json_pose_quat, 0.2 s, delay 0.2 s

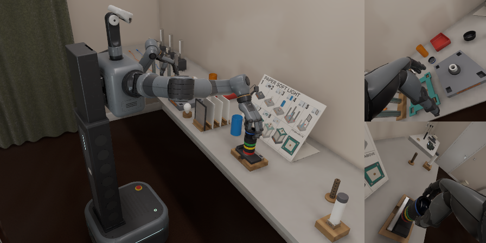R 438 -550 160, 0 1 -100, -18 -98 -1, 59, tips 16 8 124, 27 84 125, 6 84 124, -13 42 60. L 458 207 169, 0 0 -100, -100 0 0, 96, tips 17 13 122, 29 -106 123, 6 -107 125, -18 -107 121. Base. Camera -453 -1362 902, 47 72 -51, 84 -54 0
{"right": {"position": [0.438, -0.550, 0.160], "rotation": [0.005, -0.996, 0.089, 0.003], "gripper": 0.059, "thumb": [0.016, 0.008, 0.124], "index": [0.027, 0.084, 0.125], "middle": [0.006, 0.084, 0.124], "ring": [-0.013, 0.042, 0.060]}, "left": {"position": [0.458, 0.207, 0.169], "rotation": [0.000, 0.707, -0.707, 0.000], "gripper": 0.096, "thumb": [0.017, 0.013, 0.122], "index": [0.029, -0.106, 0.123], "middle": [0.006, -0.107, 0.125], "ring": [-0.018, -0.107, 0.121]}, "base": [0.000, 0.000, 0.000]}

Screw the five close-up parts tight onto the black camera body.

{"right": {"position": [0.438, -0.553, 0.161], "rotation": [-0.001, -0.937, -0.349, 0.001], "thumb": [0.017, 0.008, 0.124], "ring": [-0.013, 0.041, 0.066]}}
